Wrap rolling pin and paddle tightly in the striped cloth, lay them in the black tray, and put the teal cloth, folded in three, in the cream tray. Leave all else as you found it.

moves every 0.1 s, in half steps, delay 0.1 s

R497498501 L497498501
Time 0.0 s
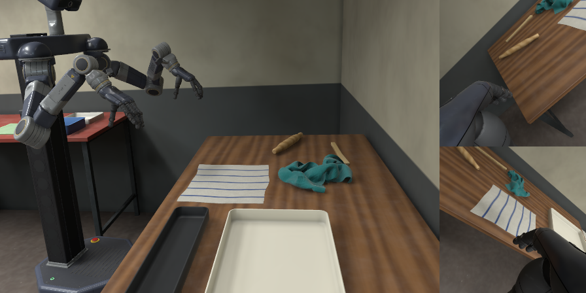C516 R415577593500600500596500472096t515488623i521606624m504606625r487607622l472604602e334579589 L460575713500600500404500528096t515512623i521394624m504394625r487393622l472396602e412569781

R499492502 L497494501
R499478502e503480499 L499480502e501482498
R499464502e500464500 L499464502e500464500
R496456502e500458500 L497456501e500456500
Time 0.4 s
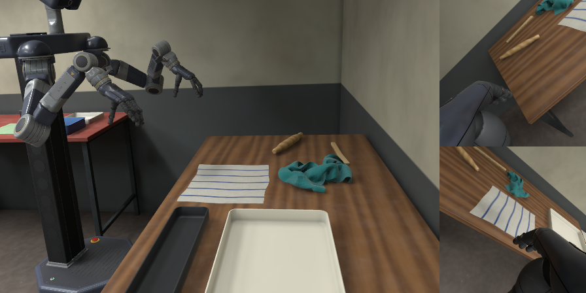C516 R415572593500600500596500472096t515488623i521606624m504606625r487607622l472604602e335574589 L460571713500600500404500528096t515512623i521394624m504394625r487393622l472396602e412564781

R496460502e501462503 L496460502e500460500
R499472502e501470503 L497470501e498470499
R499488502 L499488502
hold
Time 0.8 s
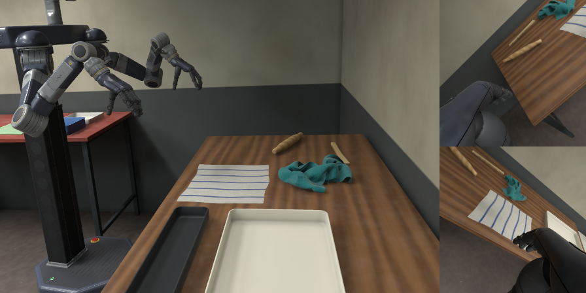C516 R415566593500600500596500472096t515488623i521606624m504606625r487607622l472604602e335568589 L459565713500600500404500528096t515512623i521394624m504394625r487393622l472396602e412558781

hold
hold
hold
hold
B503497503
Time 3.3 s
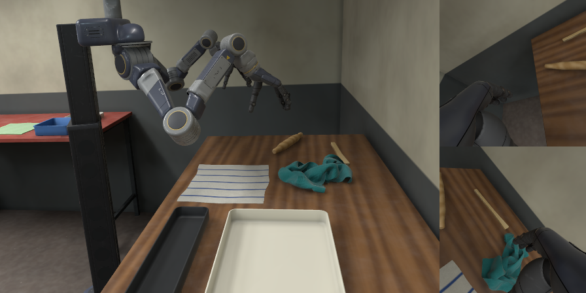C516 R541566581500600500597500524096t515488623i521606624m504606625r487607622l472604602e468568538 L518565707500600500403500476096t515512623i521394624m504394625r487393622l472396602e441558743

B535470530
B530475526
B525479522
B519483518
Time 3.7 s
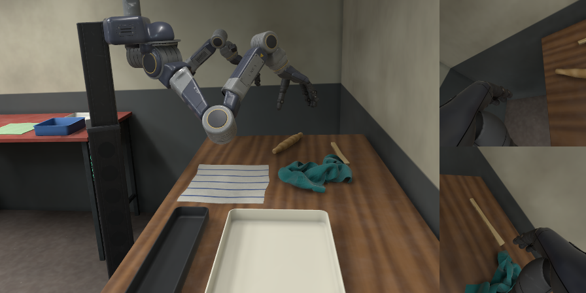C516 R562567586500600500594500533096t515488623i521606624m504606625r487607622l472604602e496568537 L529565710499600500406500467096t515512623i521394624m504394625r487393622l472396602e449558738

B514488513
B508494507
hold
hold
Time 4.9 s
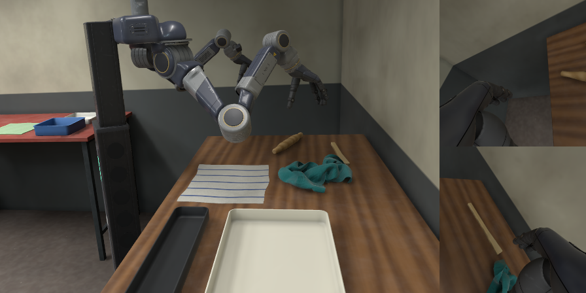C516 R569566589500600500593500536096t515488623i521606624m504606625r487607622l472604602e507568537 L532565711500600500407500464096t515512623i521394624m504394625r487393622l472396602e453558736

Li498500500m500520498r500513502l500503502
Li496500500m500547483r500546492l502524507
Li495500500m502556459r502562468l506556494
Lm502541454r503551450l507562465
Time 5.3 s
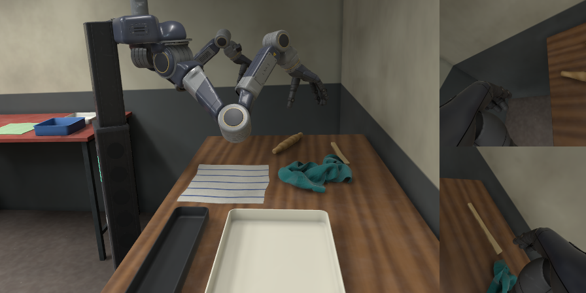C516 R569566589500600500593500536096t515488623i521606624m504606625r487607622l472604602e507568537 L532565711500600500407500464080t515512623i518394624m504440609r487437614l474422609e452558736

Li498500500m502517466r502523453l505539452
Lr501505474l501511465
Lr500500491l500498486
Lr500499497l501500496
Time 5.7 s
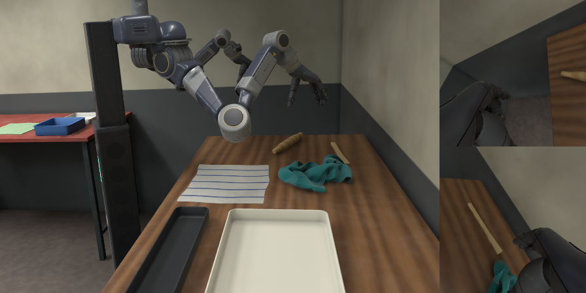C516 R569566589500600500593500536096t515488623i521606624m504606625r487607622l472604602e507568537 L532565711500600500407500464072t515512623i516395624m506456575r490460568l478461563e452558736

Rm500497500 Lm500500499l501500498
Ri498500500m500480498r500487501l500497502 Lr500500499l500500498
Ri496500500m501453483r500460494l502476507 Ll500500499
Ri495500500m502444459r502439468l506444494
Rm502459454r503448451l507438465
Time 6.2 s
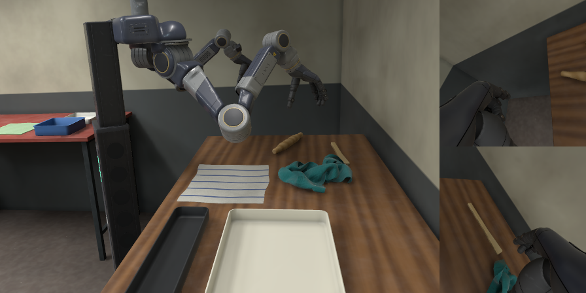C516 R569566589500600500593500536092t515488623i519606624m504584622r487591622l472598605e507568537 L532565711500600500407500464072t515512623i516395624m506456574r490460566l478461560e452558736

Ri498500500m502483466r502474452l505460454
Rr501494473l502489463
Rl500500487
R499500502t500501500i499498500r500500497l500501494 L498500499t500498500i500501500
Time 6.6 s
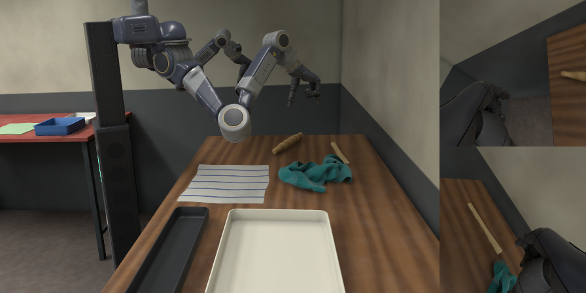C516 R569566589500600500593500536072t515488623i516605624m506544576r490540569l479538565e507568537 L532565711500600500407500464072t515512623i516395624m506456574r490460566l479461560e452558736

R516512515500508500500t500510501i499490501 L515510477500516500500t500490501i499509501
R541528536500520500500t500512501i500489501 L538524441500540500500t500488501i500511501
R556540546500526500500t500515501i500485501 L552534424500554500500t500485501i500516501
R558544550500526500500t500513500i500486500 L554538421500556500500t500486500i500514500
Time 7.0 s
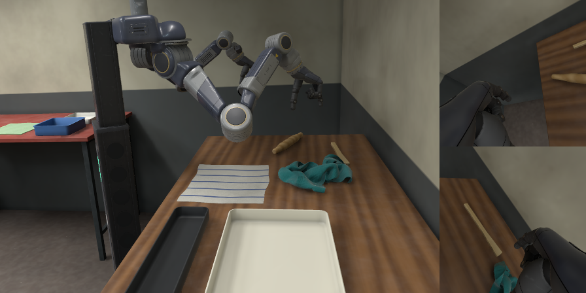C516 R575570594499600500596501527056t515498624i515595625m507544575r490540566l478539560e512569542 L537568703499600500401499483057t515502624i515404625m506456574r490460566l479461560e457560733

R558546550499526497500t500513500i500487500 L552542419499554497500t500496500i500504500e532504476
R557550549499528497500t500513500i500488500 L551544421499554497500t500483500i500515500m500500498r500500498l500500498e535502475
R556556550501526498500t500507500i500494500m500500499 L551550421498552499500t500497500i500502500m501500500r500499500l500500499e540504468
R557562551501522498500t500499500i500499500 L551556421498548499500t501484499i501516499m500500499r500499499l500500499
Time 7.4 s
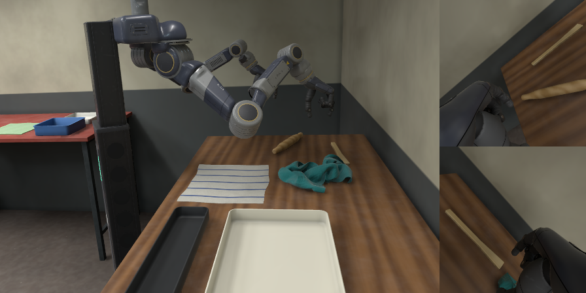C516 R589582605499600500600501507033t515513624i515579625m507544575r490540566l478539560e518568553 L550578685499600501403499525036t515488625i515419626m506456573r490460565l478461559e465560727

R558568550499520497500t500502500i500498500 L549564425499540497500t500503500i500497500m500500501r500500501l501500501
R555574548499518497500t500503500e523492553 L546570430499532497500
R549576542e519492548 L540572438499522497500
R542574534501504498500t500506499i500494499e514496545 L534574448498510499500
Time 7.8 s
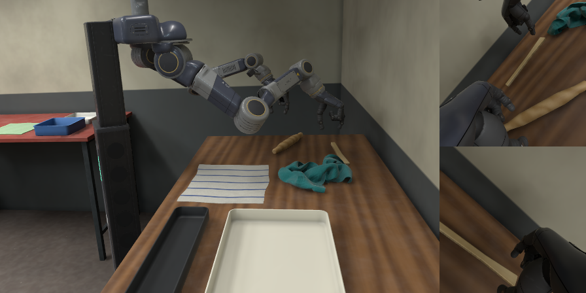C516 R600596615499600500600501494030t515515624i515576625m507544574r490540566l478539560e521568562 L560591671500600500413499550032t515486625i515421625m506456574r490460566l479461559e472562720

R532572528t501520497i502480496m500500497r500500497l501501498 L525574461
R525570524t500501500i500501500m499500500r501500500l501500500 L519572471501500498500
R515550514 L509550482
Rm500500502r500500502
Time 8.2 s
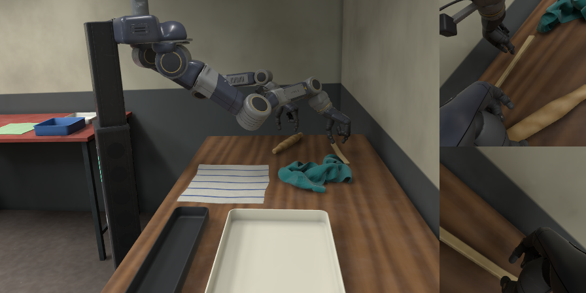C516 R609614622499600500600501492015t516526623i516567624m506543573r490540565l479539559e523568572 L567609661499600500416499554037t515489625i515418625m506456574r490460566l479461560e476566710

R497500501 L497500501
hold
hold
R498498499
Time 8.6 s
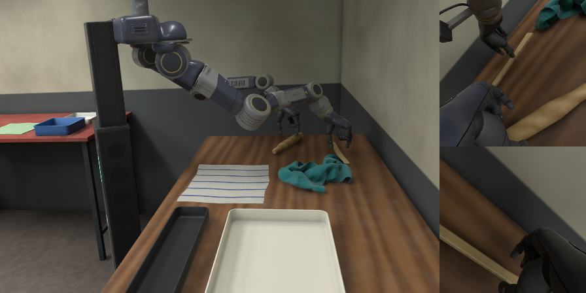C516 R609615623500600500600500492026t515519624i515576625m506543574r490540566l479539560e523568572 L567610661500600500416500554037t515489625i515418625m506456574r490460566l479461560e476566710

hold
R497496498 L496496499
L496496499
hold
R497498501
hold
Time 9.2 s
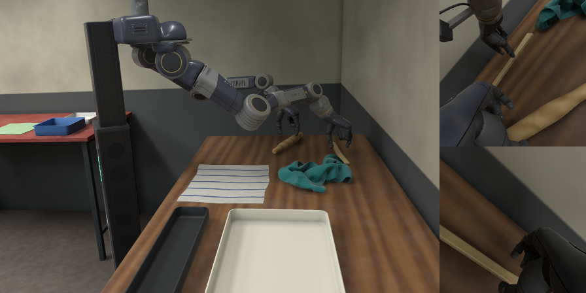C516 R609615622500600500600500492026t515519624i515576625m506543574r490540566l479539560e523568571 L567610661500600500416500554037t515489625i515418625m506456574r490460566l479461560e476566710

R497500501500502500500 L497502501
R497510501 L496514502
R497518501 L498526503
R497520501500502500500 L498530503
R497520501 L496528502
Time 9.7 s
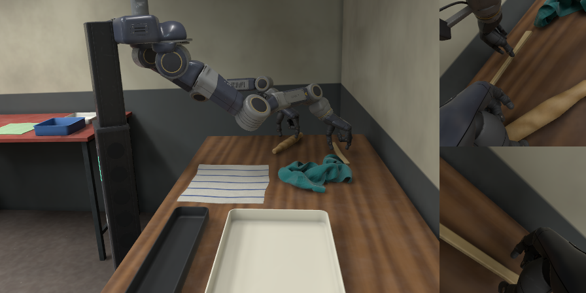C516 R609617622500600500600500491026t515519624i515576625m506543574r490540566l479539560e523568572 L567613661500600500416500554037t515489625i515418625m506456574r490460566l479461560e476567709

R497520501498502499500 L496528502e497504498
R497518501t500506500i500496500 L496524502t500495500i500505500
L498512503
Ri500496500 Lt500495500i500505500
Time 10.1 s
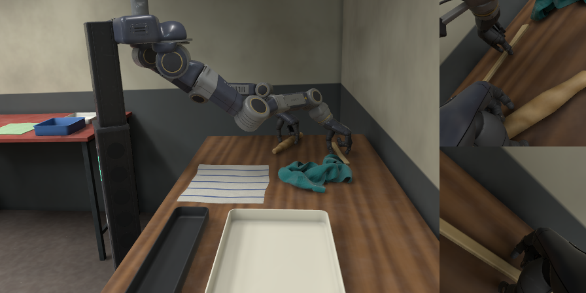C516 R609622622500600499599500490023t515521624i515574625m506543574r490540566l479539560e522569574 L567620662500600500416500554034t515487625i515420625m506456574r490460566l479461560e474569709

R498500499t500504500i500496500 Lt500496500i500505500
Rt500504500i500496500 Lt500496500i500505500
Ri500496500 Lt500496500i500505500
Rt500504500i500496500 Lt500496500i500505500
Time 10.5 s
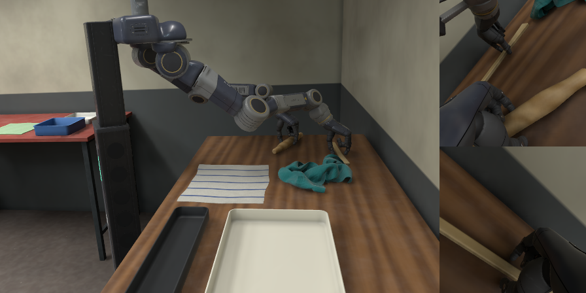C516 R609622623500600500599500490016t515525624i515570625m507543574r490540566l479539560e522569574 L567620662500600500416500554025t515482625i515426626m506456574r490460566l479461560e475569708

Rt500504500i500496500 Lt500495500i500505500
Rt500504500i500495500 Lt500495500i500501500
Rt500505500i500495500 Lt500495500
Rt500502500i500497500 Lt500498499i500502499
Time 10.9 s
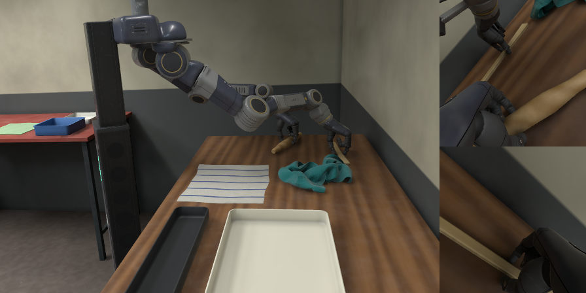C516 R610622623500600500599500490012t515528625i515567626m507543574r490540566l479539560e522569574 L567620662500600500416500554019t515477625i515430626m506456574r490460566l479461560e475569708

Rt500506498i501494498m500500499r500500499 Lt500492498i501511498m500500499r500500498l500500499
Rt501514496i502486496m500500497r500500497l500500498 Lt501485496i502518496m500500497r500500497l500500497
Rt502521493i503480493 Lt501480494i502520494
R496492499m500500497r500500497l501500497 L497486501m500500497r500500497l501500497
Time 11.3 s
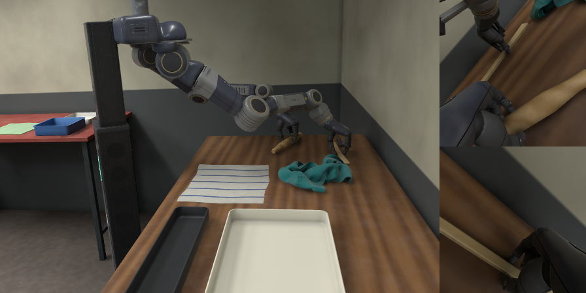C516 R610622623500600500599500490010t515529624i515565625m507544572r490540565l479539559e522569574 L567620662500600500416500554017t515476624i516432625m506456572r490460564l479461558e475569708

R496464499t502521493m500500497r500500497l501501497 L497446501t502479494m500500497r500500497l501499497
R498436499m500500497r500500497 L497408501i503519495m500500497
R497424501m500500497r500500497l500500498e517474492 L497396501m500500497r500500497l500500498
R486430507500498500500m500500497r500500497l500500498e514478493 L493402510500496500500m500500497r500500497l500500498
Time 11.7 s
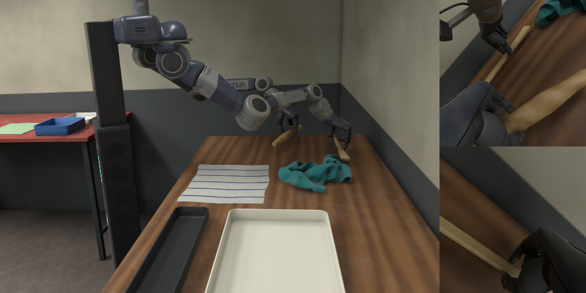C516 R610615622500600500599500490009t515530624i515564625m507544569r490540562l479540555e523568572 L567610662500600500416500554016t515475624i515432625m506456569r490460561l479460555e476566711

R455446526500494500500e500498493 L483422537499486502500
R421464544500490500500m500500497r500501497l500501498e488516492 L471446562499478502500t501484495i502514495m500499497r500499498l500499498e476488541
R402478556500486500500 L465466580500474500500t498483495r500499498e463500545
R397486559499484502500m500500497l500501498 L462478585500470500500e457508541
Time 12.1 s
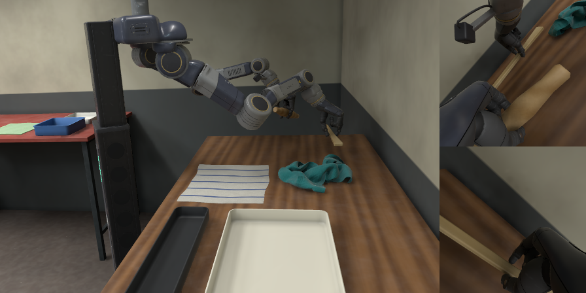C516 R600603628500600500600499494009t515530624i515564625m507544566r490540559l479540553e523568570 L564593669500600500411500545006t518469623i517441624m506455563r490460558l479460553e474561717

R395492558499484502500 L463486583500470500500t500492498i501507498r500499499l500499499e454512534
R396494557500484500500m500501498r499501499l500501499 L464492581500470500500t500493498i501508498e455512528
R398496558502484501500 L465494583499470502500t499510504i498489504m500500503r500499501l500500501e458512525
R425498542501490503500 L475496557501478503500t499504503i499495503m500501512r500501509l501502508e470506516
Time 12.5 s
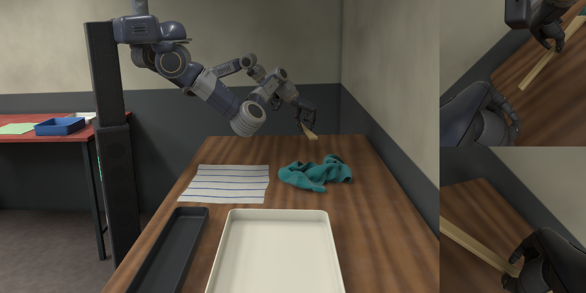C516 R578601640501600500600499506009t515530624i515564625m507544563r490541557l478541551e518574570 L556589688501600500403501523000t516459621i517448622m506455563r490459557l478459551e463564726

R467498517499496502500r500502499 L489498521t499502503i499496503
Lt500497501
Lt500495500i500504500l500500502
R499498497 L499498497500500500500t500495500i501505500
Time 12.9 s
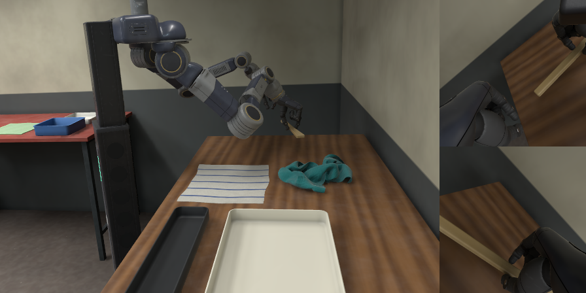C516 R568600646500600499599500511010t515530624i515564625m507545563r490543556l478541551e517575572 L553589696500600499401500513000t515463624i516443626m507456574r491460565l479461559e459565728

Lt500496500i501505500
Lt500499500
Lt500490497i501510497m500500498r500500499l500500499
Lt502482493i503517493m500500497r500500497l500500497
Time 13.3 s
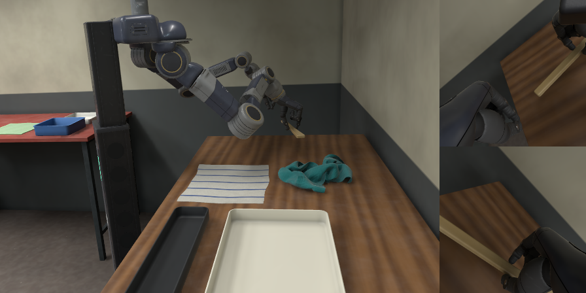C516 R568600646500600500599500511010t515530624i515564625m507545563r490543556l478541551e517575572 L553589696500600499401500513000t515459625i517447626m506456575r491460566l479461559e459565728

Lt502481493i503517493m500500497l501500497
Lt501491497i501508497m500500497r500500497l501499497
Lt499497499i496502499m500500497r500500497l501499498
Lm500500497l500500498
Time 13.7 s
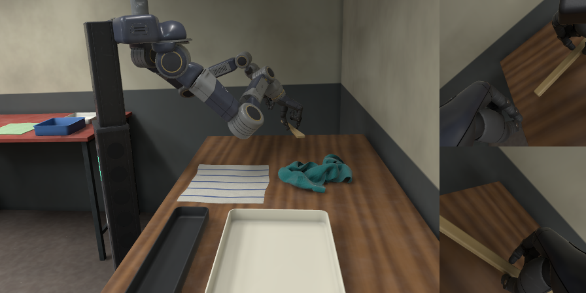C516 R568600646500600500599500511010t515530624i515564625m507545563r490543556l478541551e517575572 L553589696500600499401500513000t516457624i522449626m507456571r491460563l479461556e459565728

Lt500497498m500500497r499499498l500500498 B500502500
B499508500
Ll500499500 B497516499
B496523499
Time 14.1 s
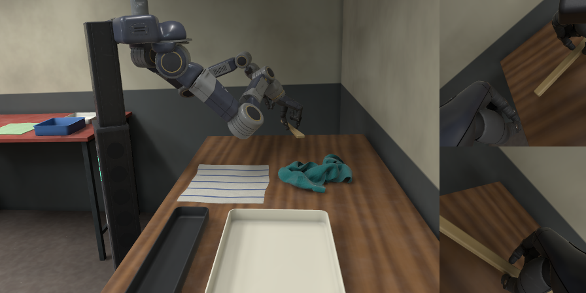C516 R568601646500600500599500511010t515530624i515564625m507545563r490543556l478541551e516575573 L552589696499600500401499513000t514458624i517447626m507456568r490459560l479460554e459565729

B496531499
Lm500500501 B495538499
B493544498
B492549498
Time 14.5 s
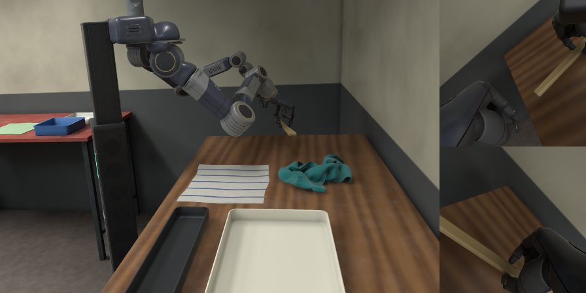C516 R561600658500600500599500510010t515530624i515564625m507545563r490543556l478541551e510575585 L546588708500600500401500514000t514458624i517447626m507456567r490459560l479459554e452565741

Lt500497499i501503499 B492553497
L494498501 B492557497
B491561497
B490564498
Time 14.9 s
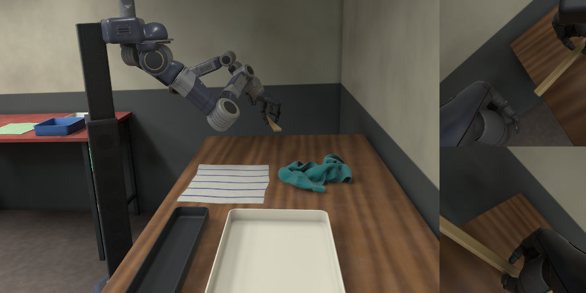C516 R549600677500600500600500510010t515530624i515564625m507545563r490543556l478541551e498575605 L535588727500600500401500515000t514458624i517447626m507456568r490459560l479459554e442565761

R496498502 B490566498
B490566497
B490566497
B490565497
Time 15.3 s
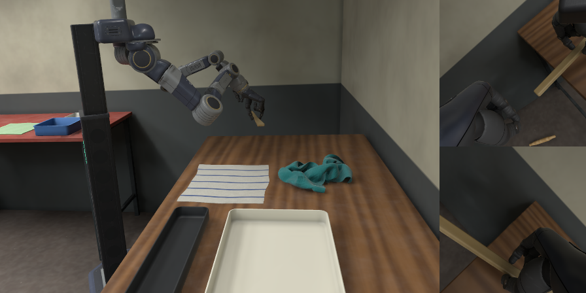C516 R533600706500600500600500509010t515530624i515564625m507545563r490543556l478541551e479575636 L519589756500600499401500516000t514458624i517447626m507456568r490459560l479459554e425565793

B491563497
B492559498
B492556498
B492551498
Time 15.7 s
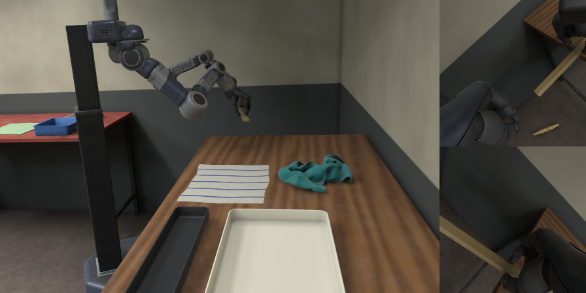C516 R522600727500600499600500508010t515530624i515564625m507545563r490543556l478541551e469575654 L507589777500600499401500516000t514458624i517447626m507456568r490459560l479459554e415565812

B493546498
B494540498
B495534498
B496527499
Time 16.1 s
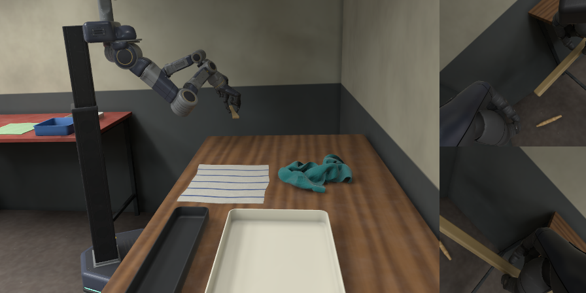C516 R511600746500600499600500507010t515530624i515564625m507545563r490543556l478541551e457575676 L497589797500600499401500517000t514458624i517447626m507456568r490459560l479459554e405565833

Rt501520494 B497520500
B498512500
hold
B503502499
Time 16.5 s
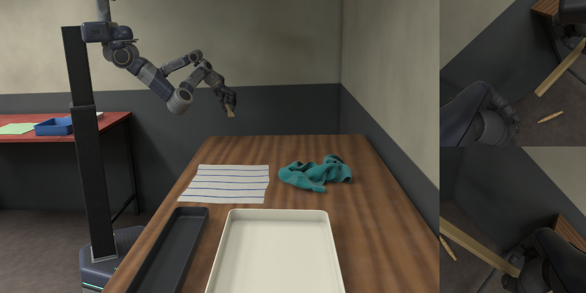C516 R507600753500600499600500507010t515530624i515564625m507545563r490543556l478541551e454575681 L494589803500600499401500517000t514458624i517447626m507456568r490459560l479459554e402565839

B509504498
B515508496
B521511495
B527515495
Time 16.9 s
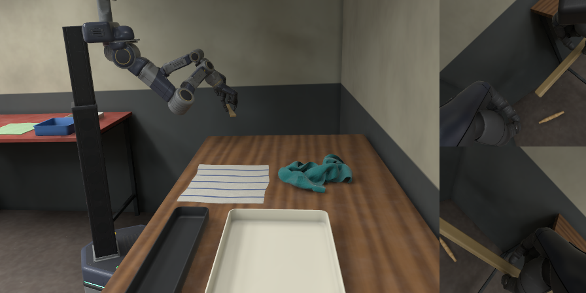C516 R511600754500600500600500506010t515530624i515564625m507545563r490543556l478541551e458575685 L498588805500600500402500518000t514458624i517447626m507456568r490459560l479459554e408565843

B532518494
B537520492
B541521491
B545523490
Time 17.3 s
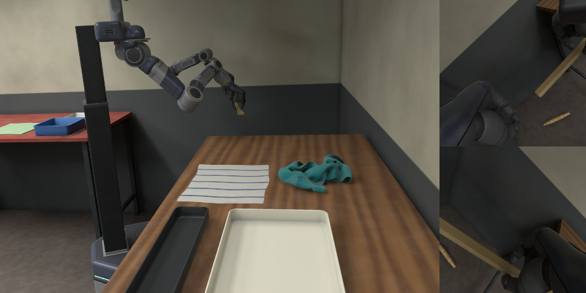C516 R521600763500600500600500504010t515530624i515564625m507545563r490543556l478541551e466575693 L509589814500600500402500520000t514458624i517447626m507456568r490459560l479459554e418565852

B548525490
B551526489
B553527489
B554528488
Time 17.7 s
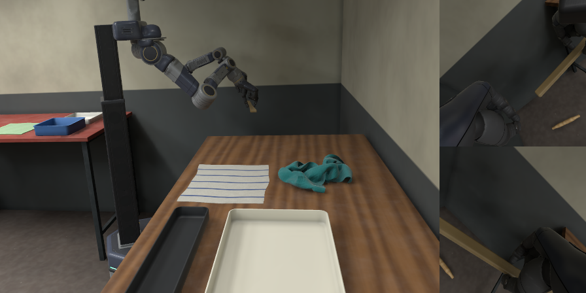C516 R542600777500600500600500501010t515530624i515564625m507545563r490543556l478541551e486575711 L531589828500600500403500523000t514458624i517447626m507456568r490459560l479459554e445565872

B554529488
B554529488
B554528489
B552527489
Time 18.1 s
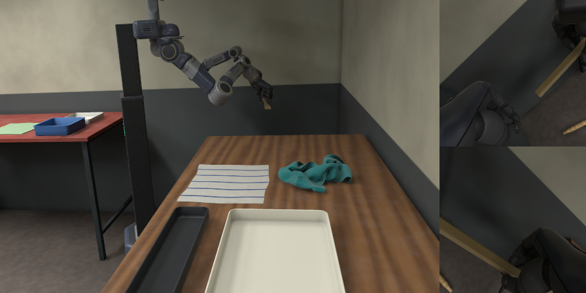C516 R562600791500600500600500497010t515530624i515564625m507545563r490543556l478541551e504575726 L554589842500600499404500527000t514458624i517447626m507456568r490459560l479459554e469565889

B550526490
B547524490
B543522491
B539520491
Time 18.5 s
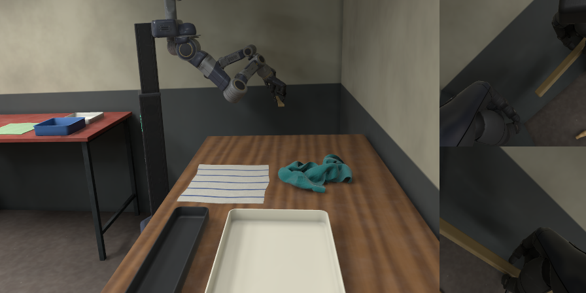C516 R582600802500600500600500494010t515530624i515564625m507545563r490543556l478541551e520575739 L575589854499600499405500530000t514458624i517447626m507456568r490459560l479459554e490565902

B535518492
B530516494
B524513495
B519510496
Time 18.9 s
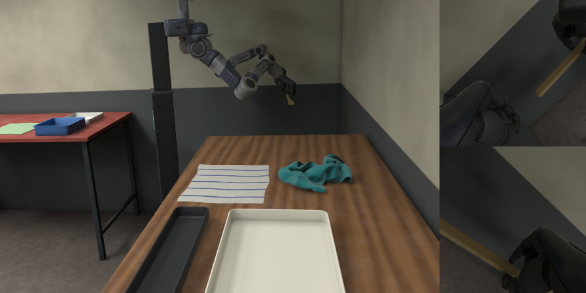C516 R593600809500600500600500492010t515530624i515564625m507545563r490543556l478541551e529575746 L588589860499600499405500532000t514458624i517447626m507456568r490459560l479459554e502565910

B513507497
B506504499
hold
hold
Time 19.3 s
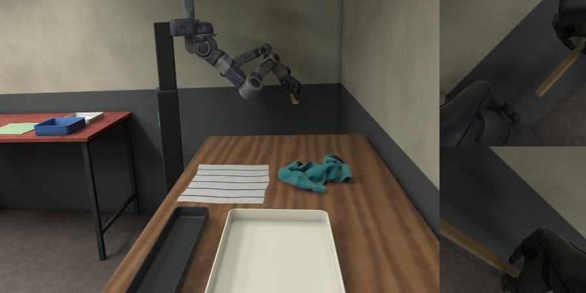C516 R599601812500600499600500491010t515530624i515564625m507545563r490543556l478541551e534575749 L594589864499600499406500533000t514458624i517447626m507456568r490459560l479459554e508565913

hold
hold
hold
hold
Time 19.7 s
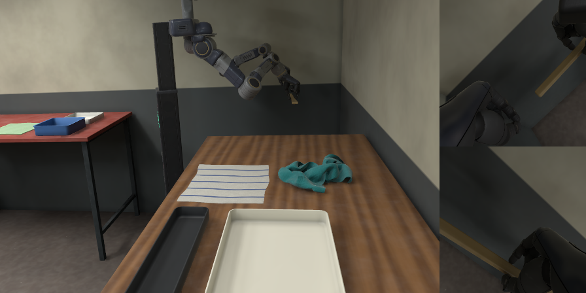C516 R598600811500600500600500491010t515530624i515564625m507545563r490543556l478541551e534575749 L593589863499600500405500533000t514458624i517447626m507456568r490459560l479459554e508565913

hold
hold
hold
hold
